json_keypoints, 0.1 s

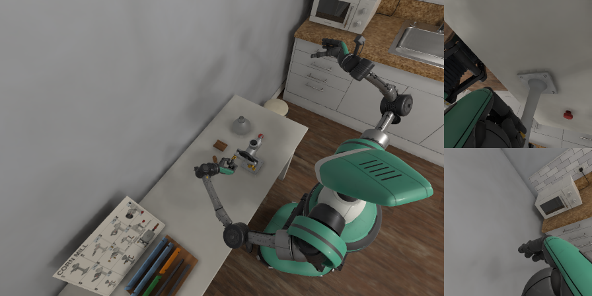R 405 -443 625, 96 6 -27, 6 -100 -2, 96, tips 15 -12 123, 21 106 124, 4 106 125, -13 107 122, -28 104 102. L 540 32 183, 9 -99 -14, 64 -5 76, 0, tips 21 -44 80, 17 -49 125, 6 -44 75, -10 -40 66, -22 -39 59. Base. Camera 157 447 1257, 38 -35 -86, -78 -62 -9
{"right": {"points": [289.2, -450.3, 657.0, 401.1, -384.7, 626.1, 408.0, -500.5, 623.3], "thumb": [14.9, -12.0, 123.1], "index": [21.1, 105.7, 124.2], "middle": [3.9, 106.3, 125.3], "ring": [-12.6, 106.7, 121.6], "little": [-28.2, 104.4, 102.2]}, "left": {"points": [528.9, 149.8, 200.3, 546.7, 31.1, 190.9, 533.8, 32.1, 175.6], "thumb": [20.9, -44.2, 80.1], "index": [17.0, -49.4, 124.8], "middle": [6.1, -43.7, 74.5], "ring": [-10.4, -40.1, 66.3], "little": [-22.2, -38.9, 59.3]}, "base": [0.0, 0.0, 0.000]}

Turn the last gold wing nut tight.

{"right": {"points": [289.2, -450.4, 657.0, 401.0, -384.8, 626.1, 408.0, -500.6, 623.3]}, "left": {"points": [537.9, 150.2, 213.3, 556.0, 31.5, 203.7, 543.1, 32.5, 188.4], "thumb": [21.3, -43.9, 80.0], "index": [16.6, -51.2, 125.7], "middle": [6.1, -43.5, 75.2], "ring": [-10.4, -39.7, 66.5], "little": [-22.2, -38.5, 59.7]}, "base": [0.0, -0.2, 0.000]}
